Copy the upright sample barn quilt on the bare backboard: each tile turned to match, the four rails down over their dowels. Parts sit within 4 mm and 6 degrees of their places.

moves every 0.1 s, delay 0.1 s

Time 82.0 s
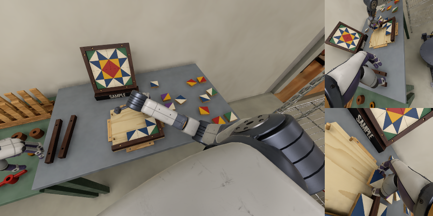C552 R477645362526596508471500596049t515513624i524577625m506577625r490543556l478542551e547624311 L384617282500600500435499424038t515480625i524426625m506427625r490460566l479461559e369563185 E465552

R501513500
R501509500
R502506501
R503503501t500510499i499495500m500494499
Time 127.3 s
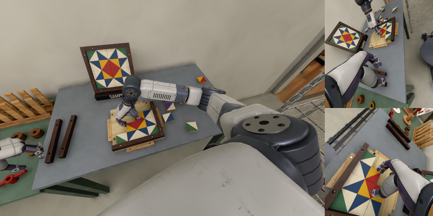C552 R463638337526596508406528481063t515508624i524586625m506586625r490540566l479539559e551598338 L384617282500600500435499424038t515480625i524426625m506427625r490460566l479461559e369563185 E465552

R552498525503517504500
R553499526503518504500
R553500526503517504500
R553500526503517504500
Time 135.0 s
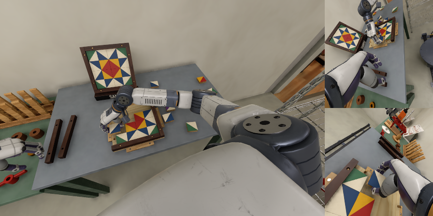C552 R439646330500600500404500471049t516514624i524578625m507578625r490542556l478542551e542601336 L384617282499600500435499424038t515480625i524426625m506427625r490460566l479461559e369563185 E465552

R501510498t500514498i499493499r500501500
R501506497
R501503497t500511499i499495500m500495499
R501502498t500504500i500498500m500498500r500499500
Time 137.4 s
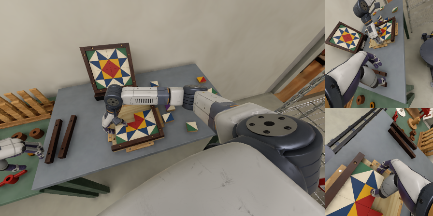C552 R444646331528596508409530472062t515508624i524585625m507585625r490541566l479539559e533596339 L384617282499600500435499424038t515480625i524426625m506427625r490460566l479461559e369563185 E465552

R511476509502504501500
R523479519503509501500
R535486529503513502500
R543494535503514501500
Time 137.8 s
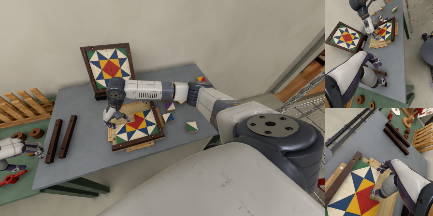C552 R449638335528596509406529480064t515508624i524586625m507586625r490541566l479539559e537593341 L384617282500600500435499424038t515480625i524426625m506427625r490460566l479461559e369563185 E465552

R546499538504515501500e550490504
R546500538504514501500
R547500539504514501500
R547500539504514501500
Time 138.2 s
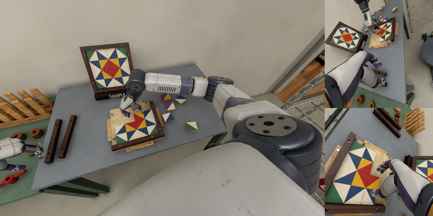C552 R467636350527596508404528500064t515508624i524586625m507586625r490541566l479539559e556589343 L384617282500600500435499424038t515480625i524426625m506427625r490460566l479461559e369563185 E465552

R547500538504515501500
R547500539504515501500
R547500539504515501500
R547500538504514501500
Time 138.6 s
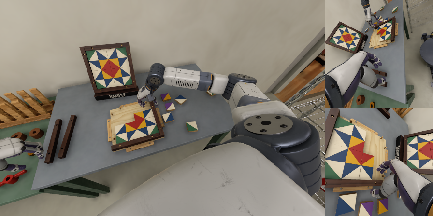C552 R485637365528596508405526520064t515508624i524586625m507586625r490541566l479539559e573584340 L384617282500600500435499424038t515480625i524426625m506427625r490460566l479461559e369563185 E465552

R547500538504514501500
R547501538504514501500
R547500539504514501500
R547500538504514501500e524481491
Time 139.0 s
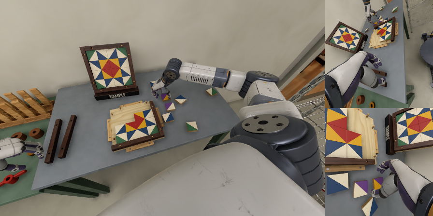C552 R504637380528596507411523539064t515508624i524586625m507586625r490541566l479539559e586579336 L384617282500600500435499424038t515480625i524426625m506427625r490460566l479461559e369563185 E465552

R546500539505514501500
R546500538505514501500
R547500539504515501500
R548500539504515502500
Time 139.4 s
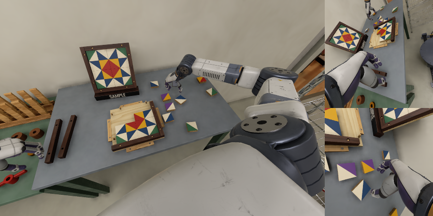C552 R522637395527596508420518557064t515508624i524586625m507586625r490541566l479539559e594573333 L384617282500600500435499424038t515480625i524426625m506427625r490460566l479461559e369563185 E465552

R547500538504514502500
R547500538504514501500
R546500538504514501500
R547500539505515501500
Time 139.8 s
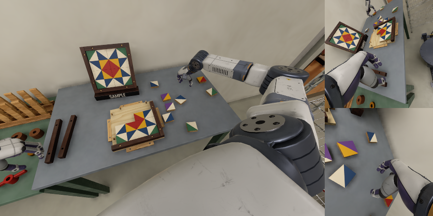C552 R540637410527596507432514572064t515508624i524586625m507586625r490541566l479539559e598570330 L384617282499600500435499424038t515480625i524426625m506427625r490460566l479461559e369563185 E465552

R546500538505514501500
R546500538504514501500
R545501538504514501500
R543504536504514501500
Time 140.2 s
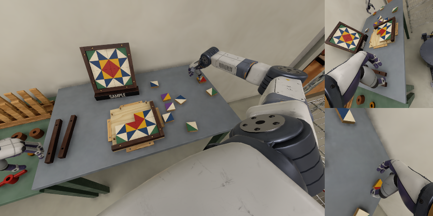C552 R559637425526596507447509585064t515508624i524586625m507586625r490541566l479539559e598570331 L384617282499600500435499424038t515480625i524426625m506427625r490460566l479461559e369563185 E465552

R534512529505514500500
R526520521505515500500
R515523513505515501500
R508522507504514501500
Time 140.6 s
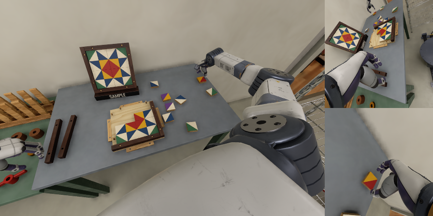C552 R572642435526596507465503594064t515508624i524586625m507586625r490541566l479539559e593574333 L384617282499600500435499424038t515480625i524426625m506427625r490460566l479461559e369563185 E465552

R502514502
hold
R499501500501501500500
R499500500
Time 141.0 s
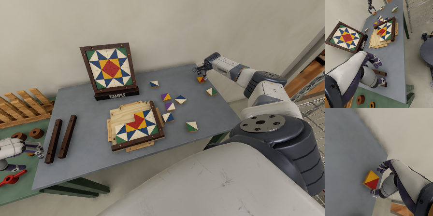C552 R573647436526596507474500597064t515508624i524586625m507586625r490541566l479539559e590578334 L384617282499600500435499424038t515480625i524426625m506427625r490460566l479461559e369563185 E465552

hold
hold
R500505500500500499500
R500511500e496501502
R500515500
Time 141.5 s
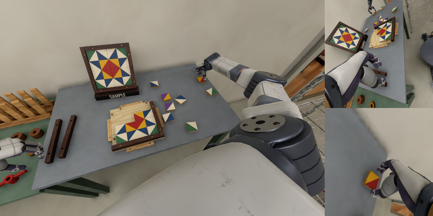C552 R573647436526596507475500597064t515508624i524586625m507586625r490541566l479539559e590578334 L384617282499600500435499424038t515480625i524426625m506427625r490460566l479461559e369563185 E465552

R500513500t500505500i500495500m500495500
R500511500
R500507500t500505500i500495500m500495500
Rt500504500i500495500m500495500
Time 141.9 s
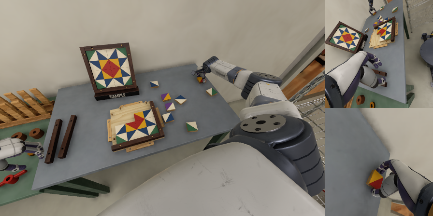C552 R573652436527596507475500597057t515511624i524582625m507582625r490541566l479539559e588579334 L384617282499600500435499424038t515480625i524426625m506427625r490460566l479461559e369563185 E465552

Rt500504500i500495500m500495500
R500501500499500500500t500499500i500499500m500499500
R500499500t500505500i500499500m500499500
R500492500t500511499i499497500m500496499r500500497l500500498
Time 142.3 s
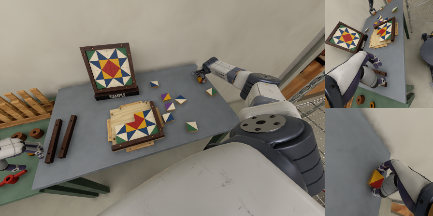C552 R573653436527596507475500597052t515512625i524579625m507579626r490541566l479539559e588580335 L384617282499600500435499424038t515480625i524426625m506427625r490460566l479461559e369563185 E465552

R499483499t501515498i499494499m500494498l501500497
R493473495t501513498r500500497
R484468489t501513498i500492499m499492498r500500497l501501497
R470473479500499500500
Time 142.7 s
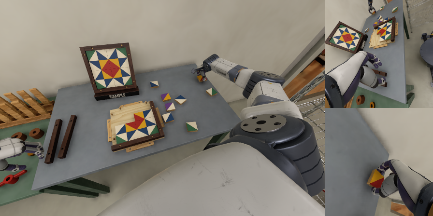C552 R572648435527596506475501597050t515514624i523579625m507579625r490541563l479539557e590577334 L384617282499600499435499424038t515480625i524426625m506427625r490460566l479461559e369563185 E465552

R459483472r500500497l500500498
R451493466m500493499r500500497l500500498
R450497466
R448500465r500501497l500501498
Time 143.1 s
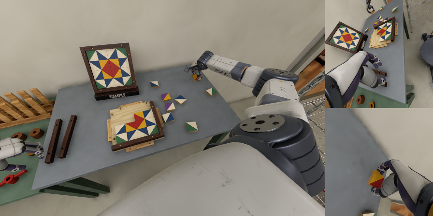C552 R558640426527596507474500597049t515514624i524578625m506578625r490541559l479540554e595573332 L384617282500600500435499424038t515480625i524426625m506427625r490460566l479461559e369563185 E465552

R449501466500499500500
R449501466
R449500465r499501499l500501499e487510506
R448500465
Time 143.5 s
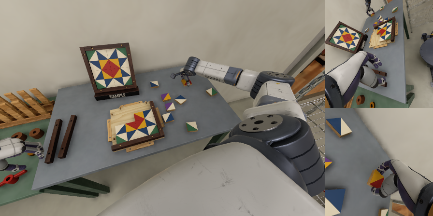C552 R538640413527596508473500596049t515514624i524578625m506578625r490541557l479540552e594577332 L384617282499600499435499424038t515480625i524426625m506427625r490460566l479461559e369563185 E465552

R448500466
R449501466499499500500
R449500465
R450499466
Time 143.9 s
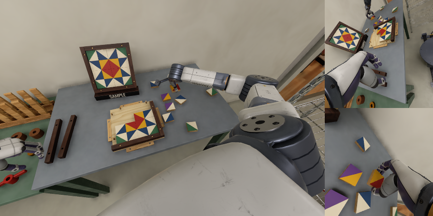C552 R518640399527596508473500596049t515514624i524578625m506578625r490542556l478541551e586582335 L384617282499600499435499424038t515480625i524426625m506427625r490460566l479461559e369563185 E465552

R449500465e465518508
R448500465
R449500466
R449500466500499500500
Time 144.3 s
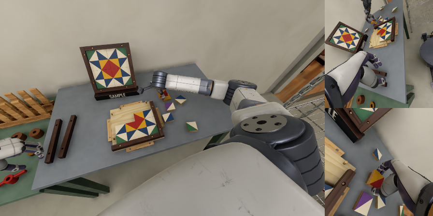C552 R498640385527596507472500596049t515514624i524578625m506578625r490542556l478541551e573590337 L384617282499600499435499424038t515480625i524426625m506427625r490460566l479461559e369563185 E465552

R449501465
R449500465e452514500
R450500466e451512499
R450500466e450510497
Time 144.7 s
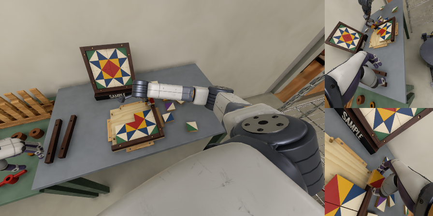C552 R478640372527596508472500596049t515514624i524578625m506578625r490542556l478541551e555597338 L384617282499600499435499424038t515480625i524426625m506427625r490460566l479461559e369563185 E465552

R451501467
R457501471500499500500
R464503475
R474505482
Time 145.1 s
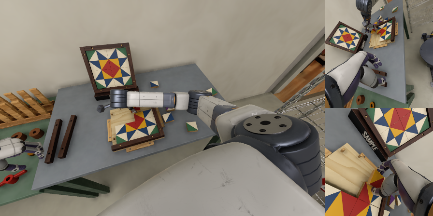C552 R459640359527596508471500596049t515514624i524578625m506578625r490542556l478541551e537601336 L384617282499600499435499424038t515480625i524426625m506427625r490460566l479461559e369563185 E465552

R481508487
R490507493
hold
hold
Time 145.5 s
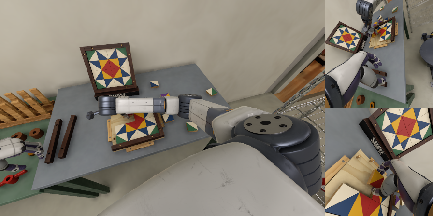C552 R451642354527596508471500596049t515514624i524578625m506578625r490542556l478541551e528603333 L384617282499600500435499424038t515480625i524426625m506427625r490460566l479461559e369563185 E465552

hold
R501505501500499500500
R501511501
R501515501
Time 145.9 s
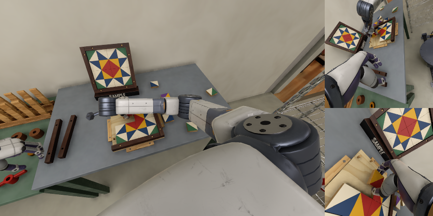C552 R451644354527596508470500595049t515514624i524578625m506578625r490542556l478541551e528603333 L384617282499600500435499424038t515480625i524426625m506427625r490460566l479461559e369563185 E465552

R500514501
R501512500
R501510500
R502506500
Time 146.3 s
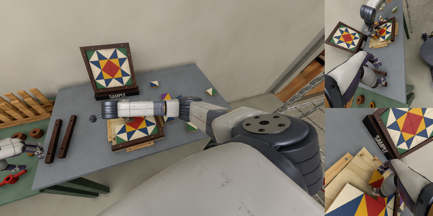C552 R451649354527596508470500595049t515514624i524578625m506578625r490542556l478541551e529605331 L384617282499600500435499424038t515480625i524426625m506427625r490460566l479461559e369563185 E465552

R502503501t500511499i499495500m500495499r500501500
R502502500t500504500i500498500m500498500
R501501499t500499500i500501500m500501500r500499500e502498502
R501500499498501500500t500497500i500503500m500503500r500499500
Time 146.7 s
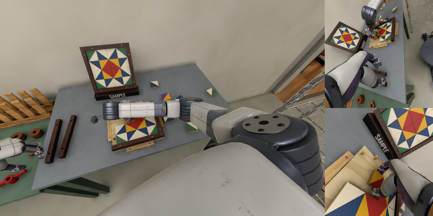C552 R452650354527596508470500595051t515513624i524579625m507579626r490543556l478541551e530606331 L384617282499600500435499424038t515480625i524426625m506427625r490460566l479461559e369563185 E465552

R500500500496501500500t500495500i500505500m500505500
R500498501493501503500t500495500i500506500m500505500r500500503l500499501
R501498502491501507500t500498500i500506500r500499504l501498505
R502497503490501511500i500504500r500499507l500499504
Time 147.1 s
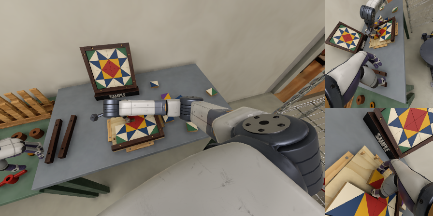C552 R452650354524597502471505596061t515508624i524584625m507584626r490541558l478541552e530605332 L384617282500600500435499424038t515480625i524426625m506427625r490460566l479461559e369563185 E465552

R503497503489501512500i500501500l500499503
R503497502489501512500i500499500r500500504l500500502
R502497502489501510500
R501496501487501505500r500500502l501500502
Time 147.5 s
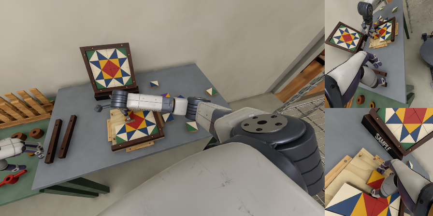C552 R452649354509599488471514595062t515509624i524586625m507585626r490540564l478539557e537606332 L384617282500600500435499424038t515480625i524426625m506427625r490460566l479461559e369563185 E465552

R500495500485501499500i500499500
R501496494489500497500l500500502
R503498488l500500502
R505500485e506501499
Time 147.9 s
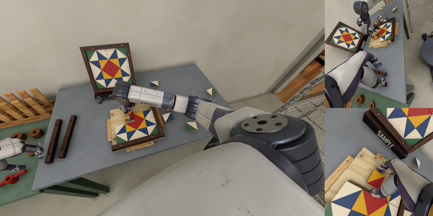C552 R453647352508596472471529591062t515509624i524585625m507585626r490540566l478539559e538606332 L384617282500600499435499424038t515480625i524426625m506427625r490460566l479461559e369563185 E465552

R505500488
R503500493
hold
hold
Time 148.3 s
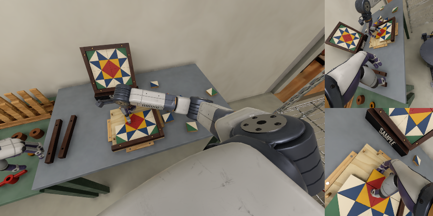C552 R454647348509596472471529591062t515509624i524585625m507585626r490540566l478539560e539606332 L384617282499600500435499424038t515480625i524426625m506427625r490460566l479461559e369563185 E465552

hold
hold
R499498502
R498495503500501500500
R498488503
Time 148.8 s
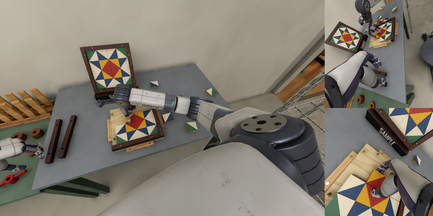C552 R454647349509596472471529591062t515509624i524585625m507585626r490540566l478539560e539606332 L384617282499600500435499424038t515480625i524426625m506427625r490460566l479461559e369563185 E465552

R501480502500500501500t500499500i500501500m500501500
R513477506501498502500
R527479513502495502500
R542487520504494502500
